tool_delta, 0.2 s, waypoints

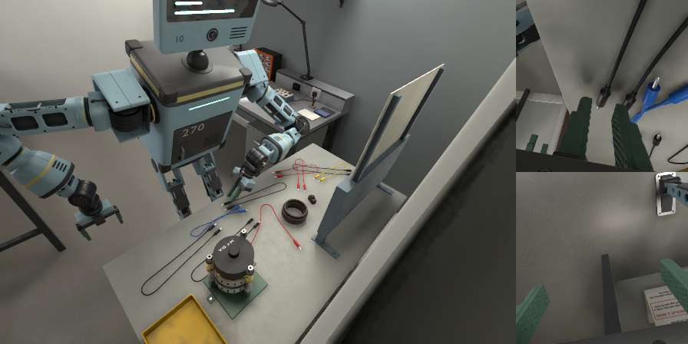R -542 847 560, 1 100 2, 72 -2 69, 110. L -51 775 707, -48 82 -31, 55 0 -84, 22. Base. Camera 1563, 6 66 75, 100 -9 0

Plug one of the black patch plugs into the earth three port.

L508500511500500500500 B500500500
